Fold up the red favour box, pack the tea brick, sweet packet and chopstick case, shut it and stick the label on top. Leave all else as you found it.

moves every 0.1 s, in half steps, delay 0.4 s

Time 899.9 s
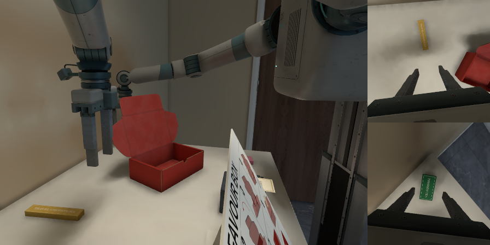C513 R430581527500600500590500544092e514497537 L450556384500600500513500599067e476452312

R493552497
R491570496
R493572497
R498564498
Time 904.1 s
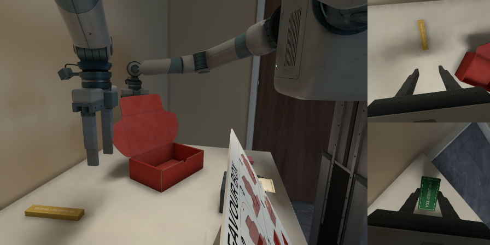C513 R442568532499600501589500545058e525492548 L450556384500600500513500599067e476452312

R579366522500494498500
R577364521500494498500
R576364517500492498500
R574362515500492498500
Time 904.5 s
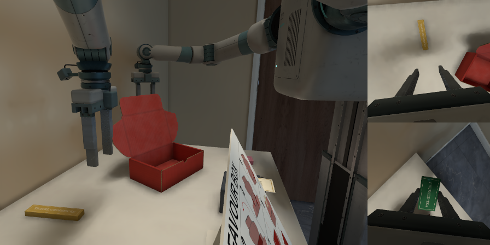C513 R455548536499600500588500548058e536483557 L450557384500600500513500599067e476452312

R573360509500490498500e542450519
R570358506500490500500
R568358494500488500500
R567362480500486498500e517446505 Le498504502
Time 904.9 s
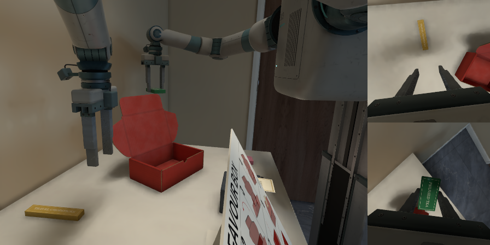C513 R466527539500600500586500551058e546475563 L450556384500600500513500599067e476452312

R565374454500484498500e511442502
R560392428500482498500e502436498
R552432397500482498500e491446494
R545476376500482498500e478462490
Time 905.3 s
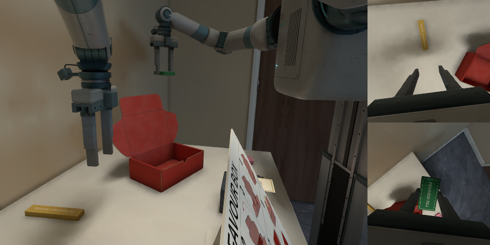C513 R477506540499600500583501556058e553467566 L450556384500600500513500599067e475452312

R537522365500484498500
R528552365500486498500
R526576371498486498500
R522590376498488500500
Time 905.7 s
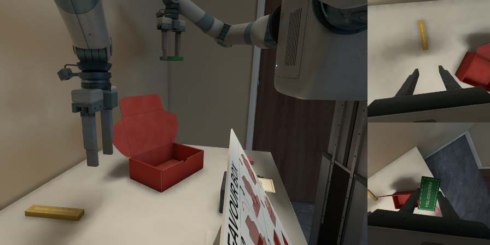C513 R486491529499600500577500563058e555458566 L450557384500600500513500599067e475452312

R520602385498490500500
R519608389498490500500
R516612396498492498500
R514616400498492498500e436544471
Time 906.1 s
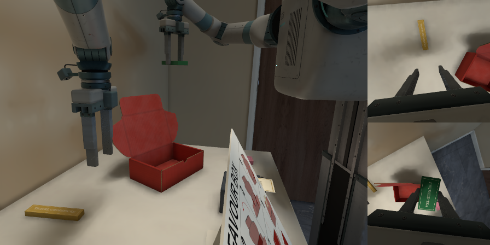C513 R490499509500600501572500569058e550457564 L450557384500600500513500599067e475452312

R513620406498492500500e437548467
R512622410498492500500
R513624416
R512626419500494500500
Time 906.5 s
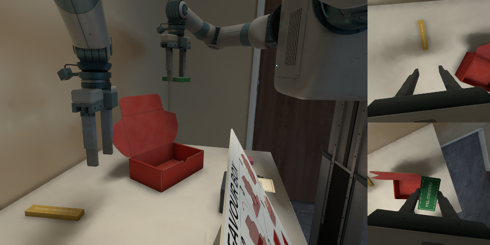C513 R492516493500600501568500573058e542462561 L450556384500600500513500599067e475452312

R510630423500494500500
R509632427500494502500
R508634431498494502500
R507634436498494502500
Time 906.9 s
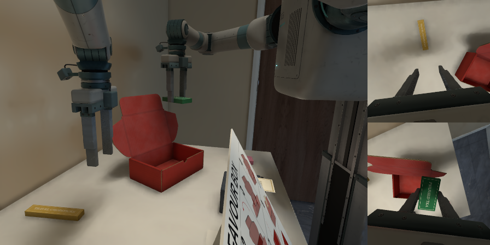C513 R494536479500600500566500575058e532470556 L450556384500600500513500599067e475452312

R506632444
R504628453500496500500
R504622469
R503616483
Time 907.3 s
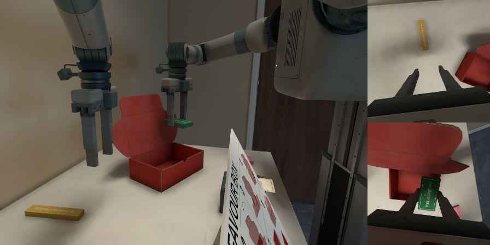C513 R495557468500600500563500577058e523483549 L450557384500600500513500599067e475452312

R503606493
R502596500
R502580500
R502562500
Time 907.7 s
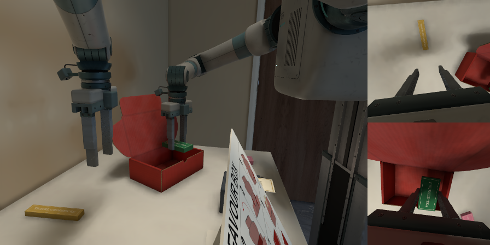C513 R495577461501600500562499579058e519496542 L450557384500600500513500599067e475452312

R502540498
R502520498500500502517
hold
R502498500
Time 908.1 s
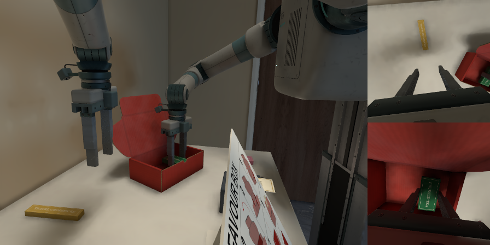C513 R495592461501600500562499579058e521505539 L450556384500600500513500599067e475452312

hold
hold
hold
hold
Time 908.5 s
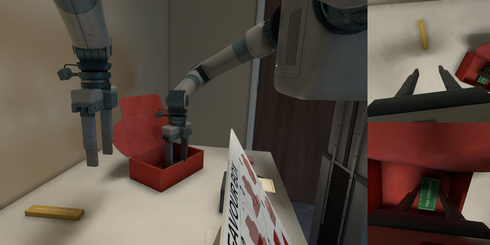C513 R495596461500600500562500579075e521508538 L450556384500600500513500599067e475452312

hold
R500500500
hold
R500500502
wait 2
R502468500 L489490461500478500500
R502436498 L476484423500458500500
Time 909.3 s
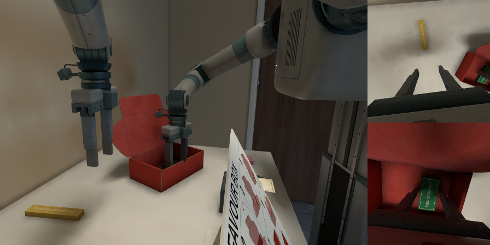C513 R495596461500600500562500579075e522508538 L450557384500600500513500599067e475452312

R502396498 L461496387500444500500e530500421
R503376495500502500500 L456518370500444500500e532514419
R504384497500518500500 L455540364500446500500e530526428
R502406500500536498503 L455556366500448500500
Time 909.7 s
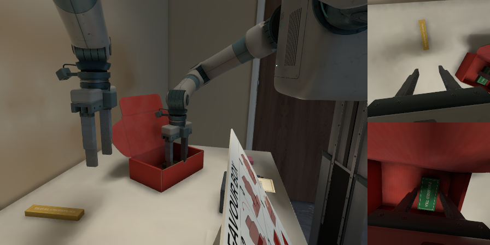C513 R495595461500600500562500579075e522507539 L449556382500600500509500600067e476452311

R502434502500554498500 L460572379500446500500
R502452502500566498504 L465582397500448500500
R502462502500572500500 L479568429498462500500
R504466501500576500504 L489540461498478502500
